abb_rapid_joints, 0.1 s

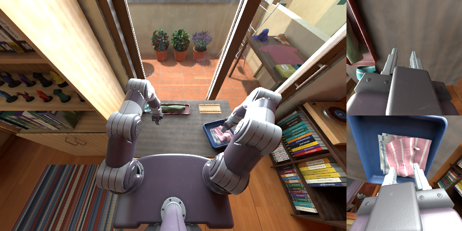R joints 32 40 44 75 0 22 -64, 395 -398 94, -1 1 -100, 52 -85 -1, 45. L joints -10 58 16 87 0 18 -95, 477 119 76, 1 0 -100, -97 26 -1, 34. Torso joints 828. Base. Head 0 57. Camera 13 -2 891, 54 0 -84, 0 -100 0
T_ROB_R: MoveAbsJ [32.1,39.5,44.1,74.6,0.4,22.4,-63.8], vmax, fine, tool0;
T_ROB_R: g_MoveTo 44.7;
T_ROB_L: MoveAbsJ [-9.6,58.4,16.0,86.7,-0.4,18.4,-95.0], vmax, fine, tool0;
T_ROB_L: g_MoveTo 33.9;
Set_torso [828.5];
Set_base [0.0,0.0,0.0];
Set_head [0.0,57.4];

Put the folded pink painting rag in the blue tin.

T_ROB_R: MoveAbsJ [32.9,39.2,44.4,75.0,0.9,21.8,-74.1], vmax, fine, tool0;
Set_base [0.0,-0.1,0.0];
Set_head [-0.1,57.4];
